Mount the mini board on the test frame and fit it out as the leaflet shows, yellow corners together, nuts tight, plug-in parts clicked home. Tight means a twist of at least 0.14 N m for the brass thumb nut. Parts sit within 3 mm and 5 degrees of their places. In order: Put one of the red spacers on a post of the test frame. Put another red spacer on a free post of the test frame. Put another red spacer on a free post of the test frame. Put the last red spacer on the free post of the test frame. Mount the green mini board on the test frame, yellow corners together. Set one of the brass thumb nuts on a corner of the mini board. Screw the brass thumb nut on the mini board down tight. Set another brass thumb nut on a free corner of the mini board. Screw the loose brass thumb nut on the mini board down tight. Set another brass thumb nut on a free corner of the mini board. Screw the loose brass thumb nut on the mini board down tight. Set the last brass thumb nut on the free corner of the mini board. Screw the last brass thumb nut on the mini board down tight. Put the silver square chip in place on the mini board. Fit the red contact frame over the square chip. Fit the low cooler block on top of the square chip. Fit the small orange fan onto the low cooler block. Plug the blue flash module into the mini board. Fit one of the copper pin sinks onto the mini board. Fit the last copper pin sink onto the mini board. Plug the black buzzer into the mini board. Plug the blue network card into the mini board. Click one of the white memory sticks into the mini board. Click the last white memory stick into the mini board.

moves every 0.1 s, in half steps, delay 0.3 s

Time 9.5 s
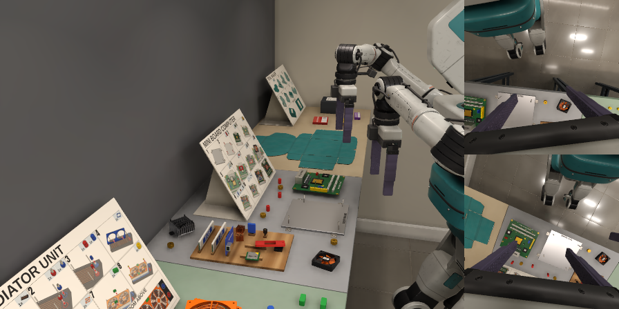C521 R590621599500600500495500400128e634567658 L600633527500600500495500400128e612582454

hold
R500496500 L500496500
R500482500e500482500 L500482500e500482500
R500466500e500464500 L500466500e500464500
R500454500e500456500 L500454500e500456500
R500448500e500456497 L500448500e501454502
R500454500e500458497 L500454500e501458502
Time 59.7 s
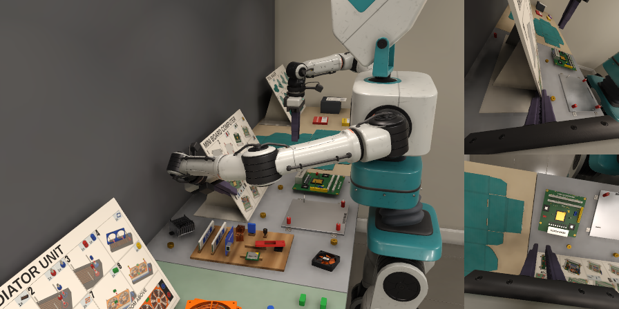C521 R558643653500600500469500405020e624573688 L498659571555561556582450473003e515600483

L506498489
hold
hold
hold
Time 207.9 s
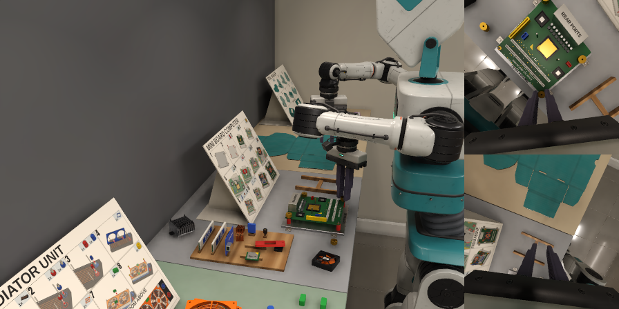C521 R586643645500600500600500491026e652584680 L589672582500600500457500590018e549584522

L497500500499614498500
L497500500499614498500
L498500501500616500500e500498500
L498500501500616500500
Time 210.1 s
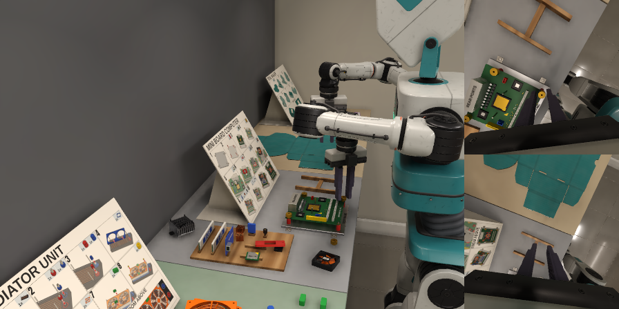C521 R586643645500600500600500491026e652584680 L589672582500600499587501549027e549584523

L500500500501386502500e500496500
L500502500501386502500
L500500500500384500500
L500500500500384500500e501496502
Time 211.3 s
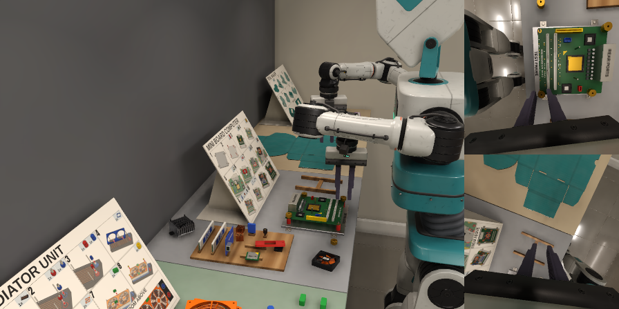C521 R586643645500600500600500491026e652584680 L589672582500600500400500498027e549584522

L500500500500386500500
L500500500500384500500e500498500
L500500500500384500500
L500500500500384500500
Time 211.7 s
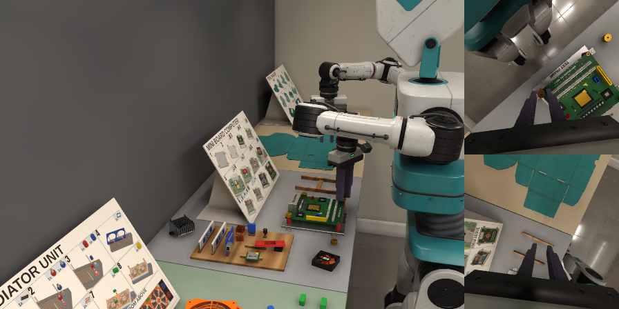C521 R586643645500600500600500491026e652584680 L589672582500600500438500422027e549584522

L500500500500384500500
L500500500501392502487e501496502
L500500500501432502500
L500500500500474500500
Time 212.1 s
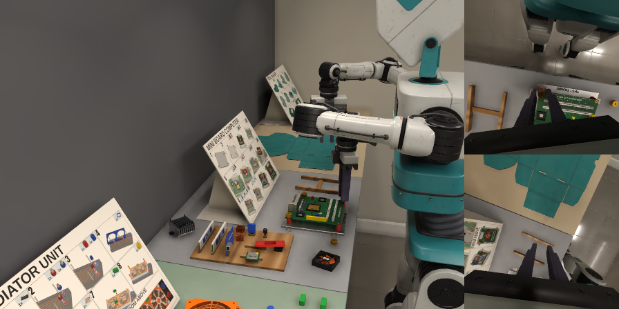C521 R586643645500600500600500491026e652584680 L589672582500600499522499402027e549585522

hold
hold
hold
hold
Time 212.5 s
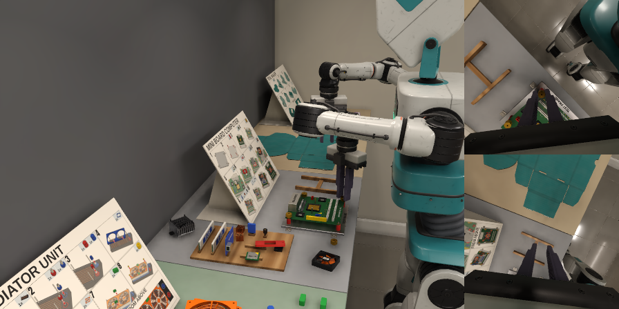C521 R586643645500600500600500491026e652584680 L589672582500600500560500420019e549584522

L500500500500548500500
L500500500500598500500
L500500500499614498500e500496500
L500500500499616498500
L500500500500616500500
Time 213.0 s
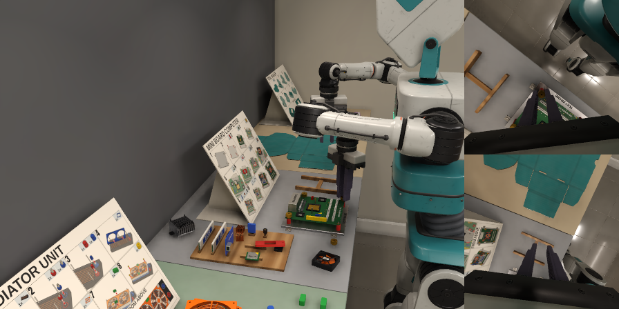C521 R586643645500600500600500491026e652584680 L589672582500600500527500404019e549584522

L500500500500616500500
L500500500500616500500e500496500
L500500500500616500500
L500500500500616500500
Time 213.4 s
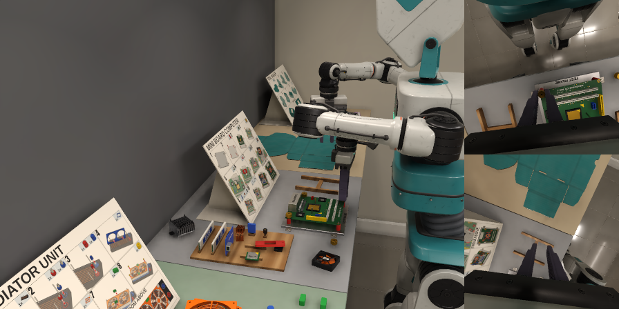C521 R586643645500600500600500491026e652584680 L589672582500600500443500418019e549585522

L500500500500614500500e500498500
L499500498500614500500
L499500498500616500500
L499500498498616501500e500494500
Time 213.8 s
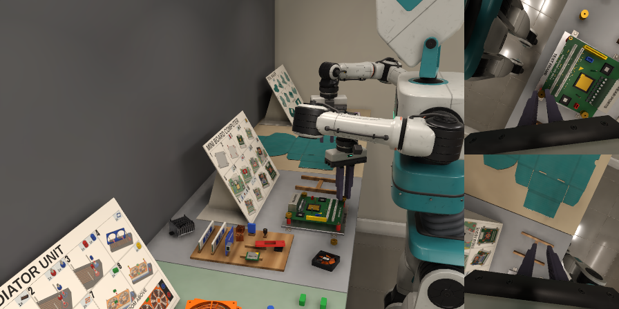C521 R586643645500600500600500491026e652584680 L589672582500600500400500492019e549584522

L500500500498616501500
L500500500500616500500
L500500500500616500500
L500500500500614500500e500496500
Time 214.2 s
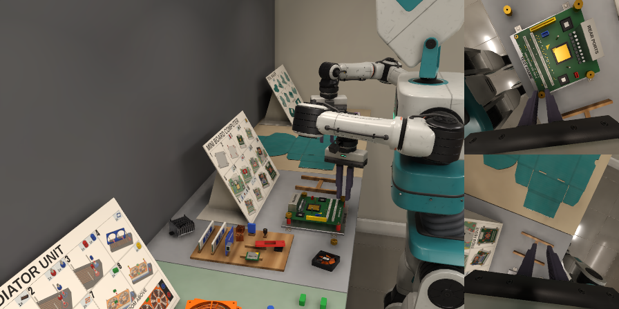C521 R586643645500600500600500491026e652584680 L589672582500600499439500579018e549584523

L500500500500614500500
L500500500499616498500
L500500500499616498500e500498500
L500500500500616500500
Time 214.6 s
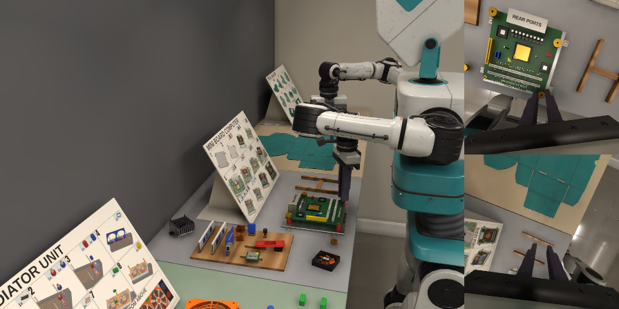C521 R586643645500600500600500491026e652584680 L589672582499600500511500599018e549584522

L500498500500616500500
L500498500500616500500
L499498498499616498500e501494502
L499498498499614498500
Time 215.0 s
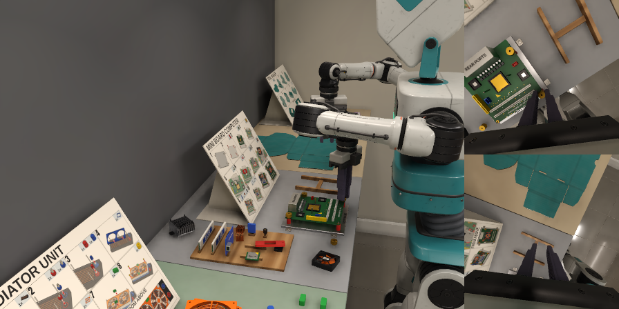C521 R586643645500600500600500491026e652584680 L589672582500600500584501554018e549584522

L499498498500606500510
L499498498500568500509
L499498498500528500500
hold
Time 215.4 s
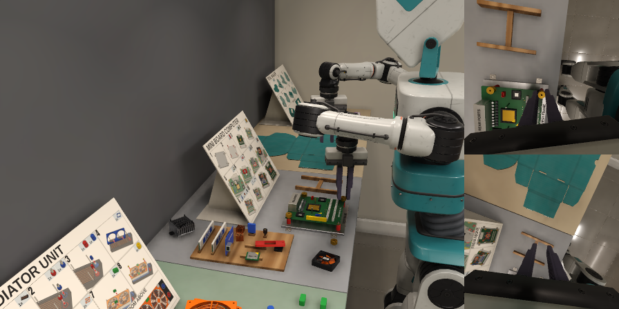C521 R586643645500600500600500491026e652584680 L589672582500600500596500472018e549584522

hold
hold
hold
hold
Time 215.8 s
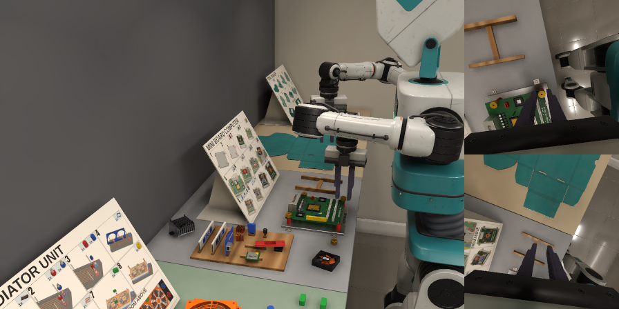C521 R586643645500600500600500491026e652584680 L589672582500600500592500461027e549584522

hold
L500500500500452500500
L500500500500402500500e500498500
L500502500500386500500
L500502500500384500500e501494502
L500500500500384500500
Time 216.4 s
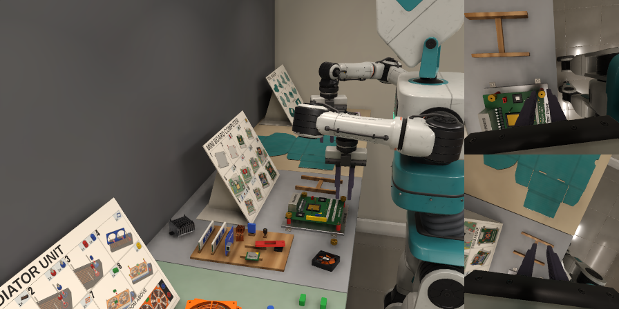C521 R586643645500600500600500491026e652584680 L589672582500600500600500496027e549584522

L500498500500384500500
L501500502500384500500
L500500500498384501500
L500500500500384503500e501492502
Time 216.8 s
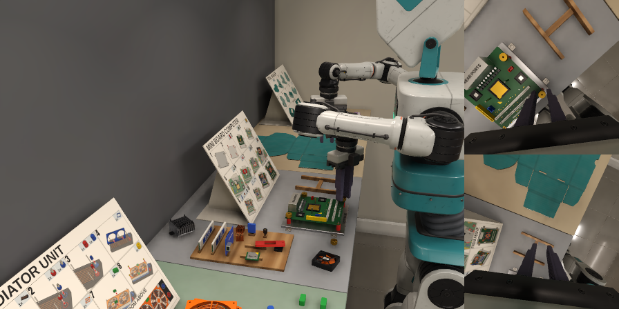C521 R586643645500600500600500491026e652584680 L589672582500600500566500575027e549584522

L500500500501386502500
L500500500500386500500
L500498500500384500500
L500500500500384500500e500496500
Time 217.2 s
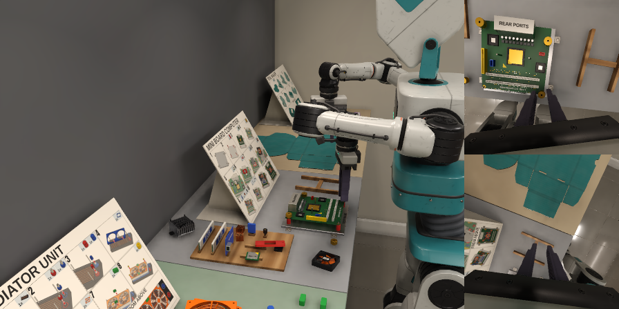C521 R587643645500600500600500491026e652585680 L589672582499600500484500599027e549584522

L500500500500384500500
L500500500500384500500
L500500500500384500500
L500500500500384500500e500496500
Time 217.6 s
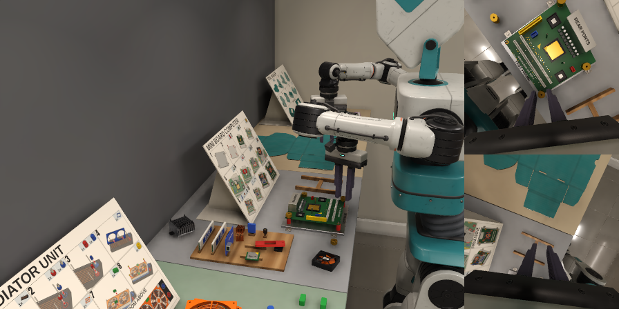C521 R586643645500600500600500491026e652585680 L589672582500600500414500550027e549584522

L500500500500386500500
L502500499500386500500
L500500500500384500500
L500500500500384500500e500496500
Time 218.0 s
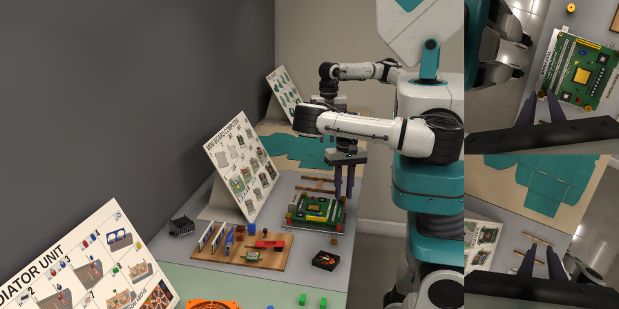C521 R586643645500600500600500491026e652585680 L589672582500600500406500465027e549584522

L500500500500384500500
L500500500500384500500
L500500500500384500500
L500500500500384500500e500496500
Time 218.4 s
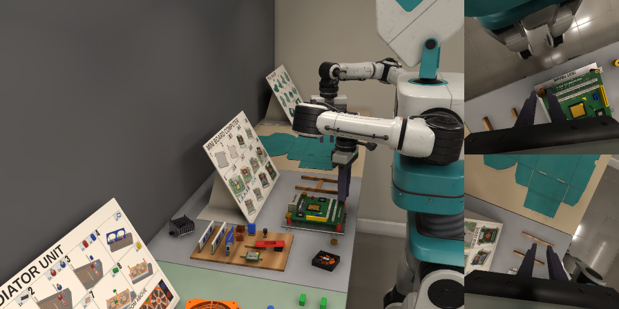C521 R586643645500600500600500491026e652584680 L589672582500600500467500405027e549584522

L500502500500392500487
L500500500500432500500
L500500500500474500500
hold
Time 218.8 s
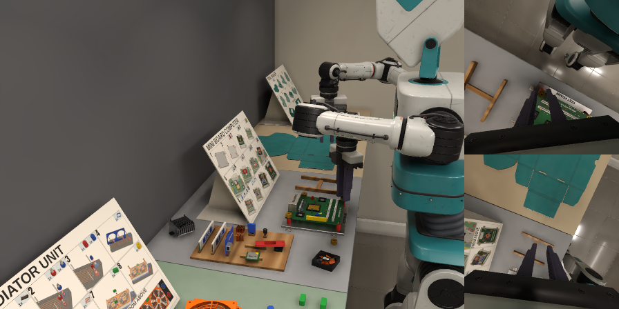C521 R586643645500600500600500491026e652584680 L589672582500600499551500414027e549584522

hold
hold
hold
hold
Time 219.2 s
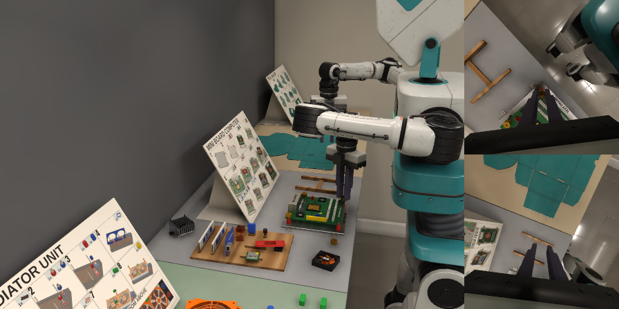C521 R586643645500600500600500491026e652584680 L589672582500600499560499420019e549584522

L500500500500546500500
L500500500500590500500
L500500500500604500500e501494502
L500500500500606500500
L500500500500608500500
L500500500500608500500
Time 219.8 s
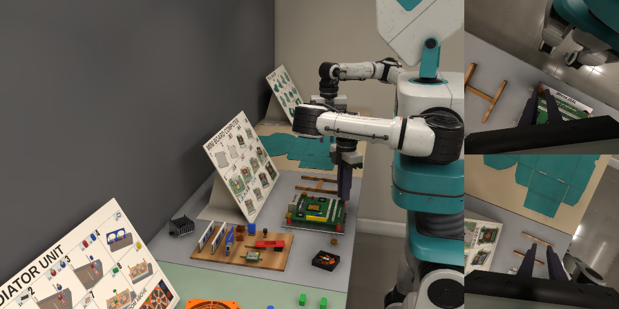C521 R586643645500600500600500491026e652584680 L589672582500600500511500401019e549584522

L500500500500608500500
L500500500500606500500e500496500
L500500500500606500500
L500500500499608498500
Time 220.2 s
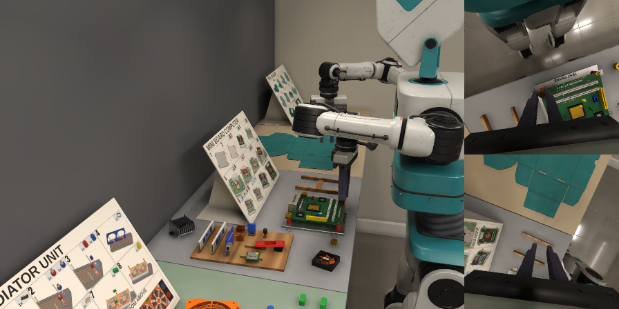C521 R586643645500600500600500491026e652584680 L589672582500600500434500425019e549585522

L499500498499608498500
L499500498500602500500e501496502
L499500498500576500500
L499500498500550500500
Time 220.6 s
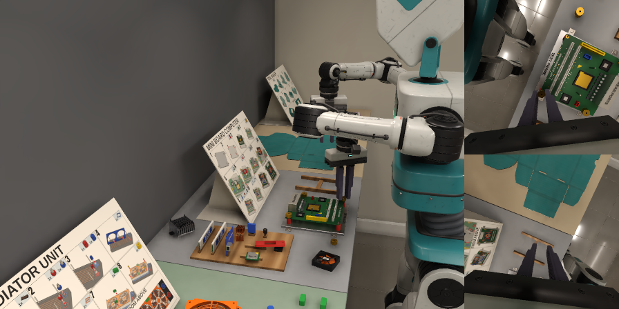C521 R586643645500600500600500491026e652584680 L589672582500600499400500496019e549585522

L499500498500538500500
L499500498500536500500
L499500498498534501500
L499500498498540501500
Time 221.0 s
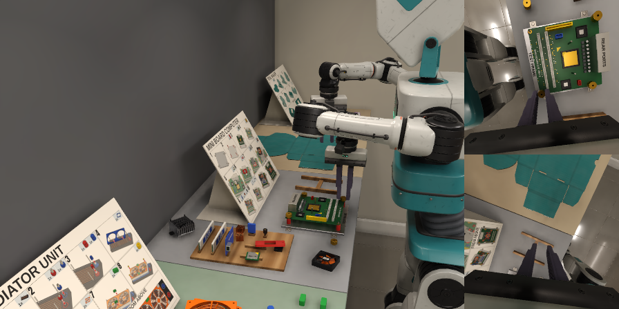C521 R586643645500600500600500491026e652584680 L589672582500600500409500541019e549584522

L499500498500566500500e501494502
L499500498500592500500
L499500498500604500500
L499500498500606500500
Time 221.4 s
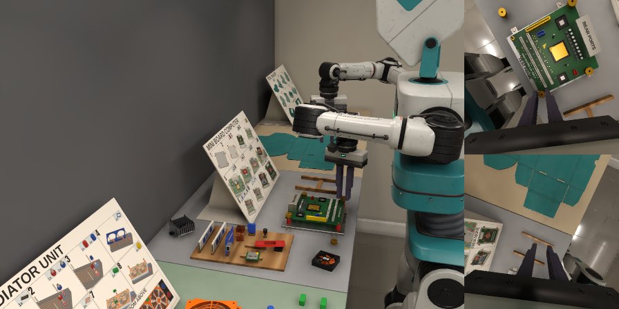C521 R586643645500600500600500491026e652584680 L589672582500600500430500572019e549584522

L499500498500606500500e501496502
L497500500500608500500
L497500500500608500500
L497500500500606500500
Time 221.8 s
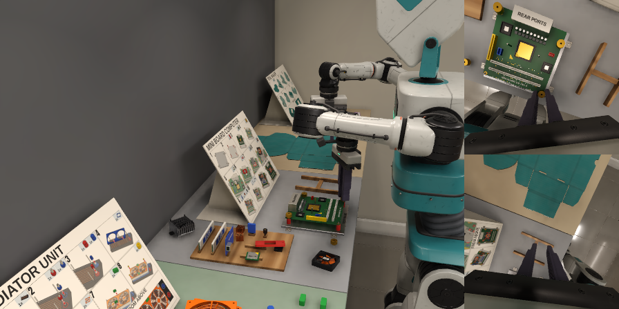C521 R586643645500600500600500491026e652584680 L589672582500600500503500600019e549584522

L498500501500606500500e500492500
L498500501500608500500
L498500501501608502500
L498500501500606500500
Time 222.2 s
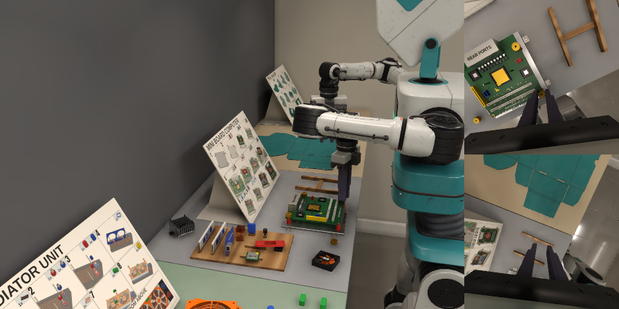C521 R586643645500600500600500491026e652584680 L589672582500600499575500566019e549584522

L498500501500606500500
L500500500500600500510e500496500
L500500500500564500508
L500500500500526500500
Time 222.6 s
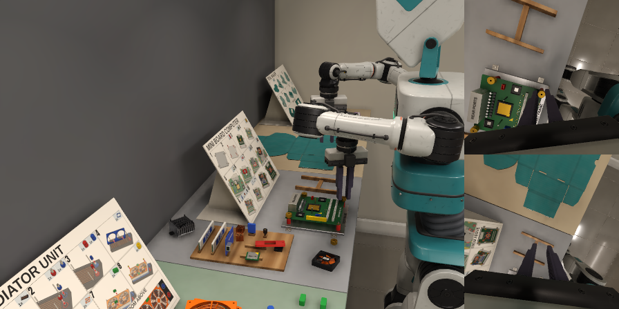C521 R586643645500600500600500491026e652584680 L589672582500600499600500490019e549584522

hold
hold
hold
hold
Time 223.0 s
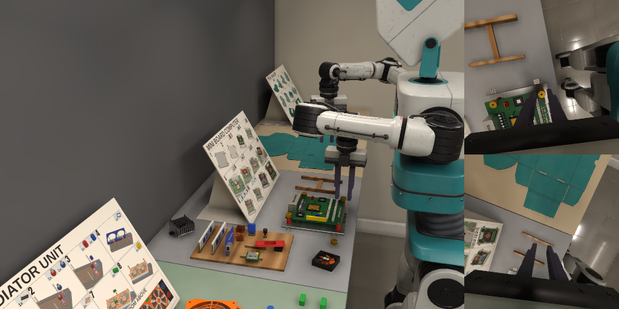C521 R586643645500600500600500491026e652584680 L589672582500600500592500461027e549584522

hold
L500500500500454500500
L500500500500408500500
L500500500500392500500e501494502
L500500500501390502500
L500498500501390502500
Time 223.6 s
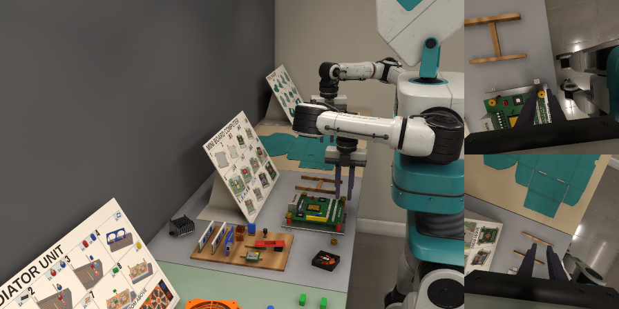C521 R586643645500600500600500491026e652584680 L589672582500600499599500485027e549584522

L500498500500392500500
L500500500500392500500
L500502500500390500500e500498500
L500500500500392500500
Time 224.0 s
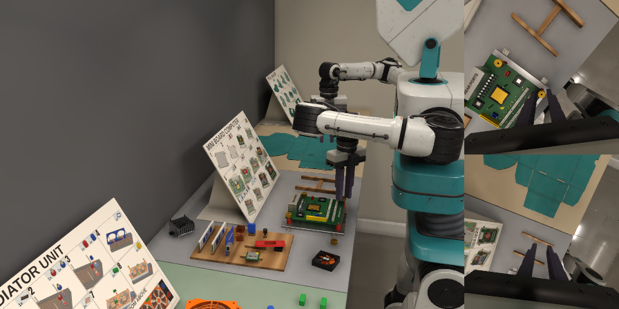C521 R586643645500600500600500491026e652584680 L589672582500600500578500563027e549584522

L500500500500392500500
L500500500500390500500e500500500
L500500500500390500500
L500500500498392501500
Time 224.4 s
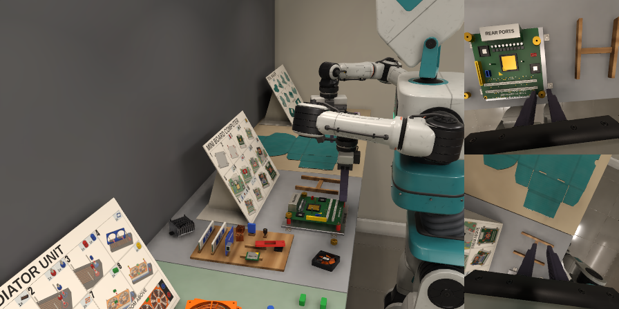C521 R586643645500600500600500491026e652584680 L589672582500600500506500600027e549584522

L500500500498392501500e501494502
L500500500500392500500
L500500500500392500500
L500500500501390502500
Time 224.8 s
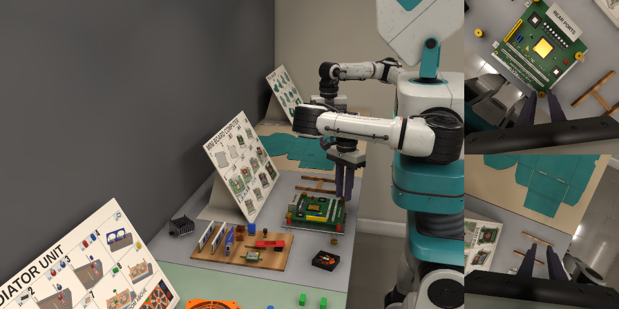C521 R586643645500600500600500491026e652585680 L589672582500600499430500571027e549584523

L500500500501390502500
L500500500500392500500e499494498
L500500500500392500500
L500500500500390500500
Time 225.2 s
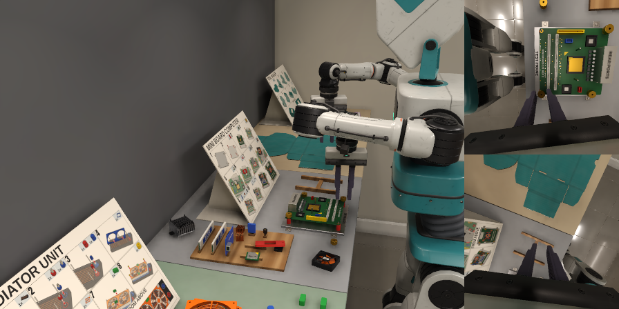C521 R586643645500600500600500491026e652585680 L589672582499600500400499496027e549584522

L500500500500398500487
L500500500500436500500
L500500500500474500500
L500500500
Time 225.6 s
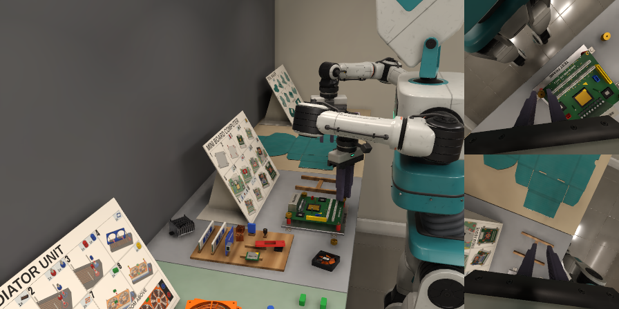C521 R586643645500600500600500491026e652584680 L589672582500600500435499424027e549584522

hold
hold
hold
hold
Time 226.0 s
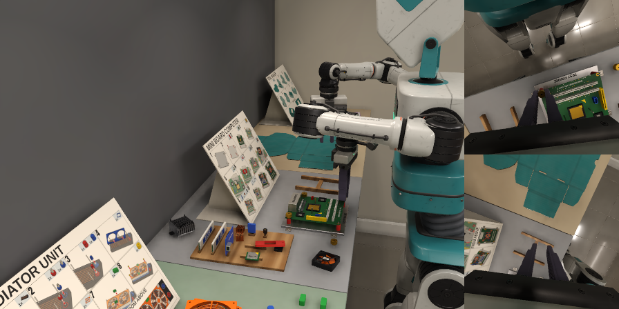C521 R586643645500600500600500491026e652584680 L589672582500600500452499412018e549584522

L500500500500546500490e500494500
L500500500500592500500
L500500500500608500500
L500500500500608500500e501496502
L500500500499608498500
L500500500499604498500
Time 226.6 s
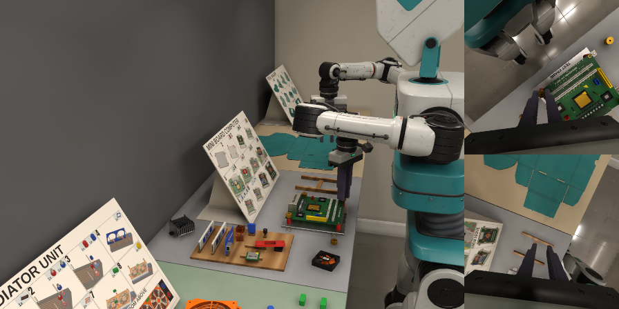C521 R586643645500600500600500491026e652584680 L589672582500600500413500450018e549584522

L499500498500578500500
L499500498500550500500
L499500498500538500500
L499500498500536500500
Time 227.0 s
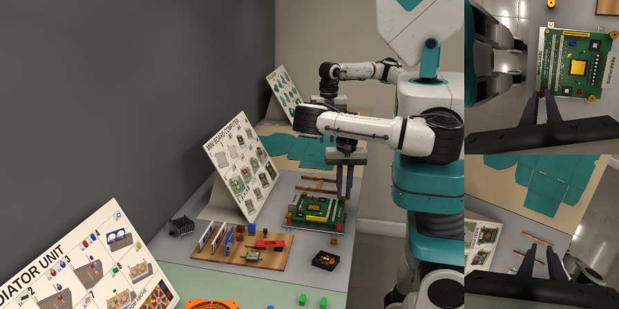C521 R586643645500600500600500491026e652584680 L589672582500600500402500521018e549584522

L499500498500536500500e501494502
L499500498500536500500
L499500498500536500500
L499500498500536500500
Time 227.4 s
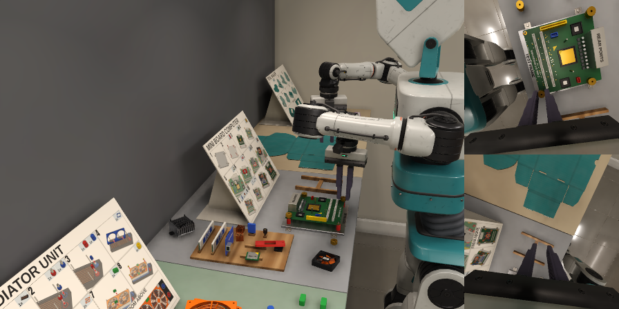C521 R586643645500600500600500491026e652584680 L589672582500600500412500548018e549584522

L499500498500536500500
L499500498500534500500
L499500498500534500500
L499500498500540500500
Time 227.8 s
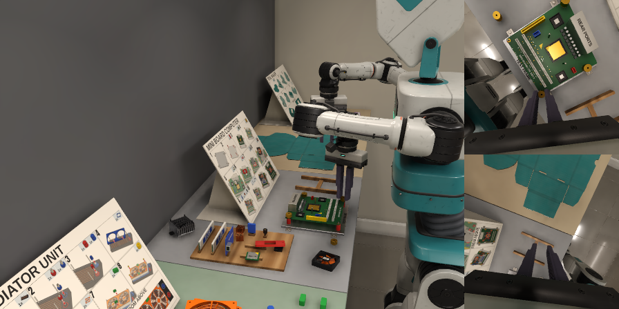C521 R586643645500600500600500491026e652584680 L589672582500600500429500571018e549584522

L499500498500566500500e501494502
L499500498500590500500
L499500498500576500500
L499500498498550501500
